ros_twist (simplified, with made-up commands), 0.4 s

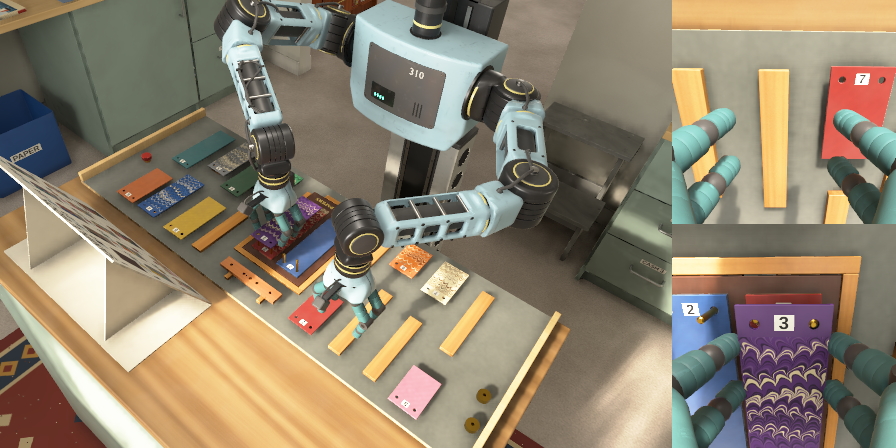R 494 -34 59, 0 1 -100, 0 -100 -1, 53, tips 19 -34 131, 19 35 131, -19 35 131, -19 -35 131. L 578 218 83, 0 0 -100, 1 -100 0, 63, tips 19 40 131, 19 -39 131, -19 -39 131, -19 39 131. Base. Camera 1044 506 862, -57 -40 -71, -63 78 6

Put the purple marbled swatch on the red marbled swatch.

right_twist: {linear: {x: 0.000, y: 0.002, z: -0.012}, angular: {x: 0.00, y: 0.00, z: 0.00}}
right_gripper: {position: 0.039}
right_thumb: {thumb_x: 0.000, thumb_y: 0.000, thumb_z: 0.000}
right_index: {index_x: 0.000, index_y: 0.000, index_z: 0.000}
right_middle: {middle_x: 0.000, middle_y: 0.000, middle_z: 0.000}
right_ring: {ring_x: 0.000, ring_y: 0.000, ring_z: 0.000}
left_twist: {linear: {x: 0.000, y: 0.000, z: 0.000}, angular: {x: 0.00, y: 0.00, z: 0.00}}
left_gripper: {position: 0.063}
left_thumb: {thumb_x: 0.000, thumb_y: 0.000, thumb_z: 0.000}
left_index: {index_x: 0.000, index_y: 0.000, index_z: 0.000}
left_middle: {middle_x: 0.000, middle_y: 0.000, middle_z: 0.000}
left_ring: {ring_x: 0.000, ring_y: 0.000, ring_z: 0.000}
cmd_vel: {linear: {x: 0.000, y: 0.000}, angular: {z: 0.000}}
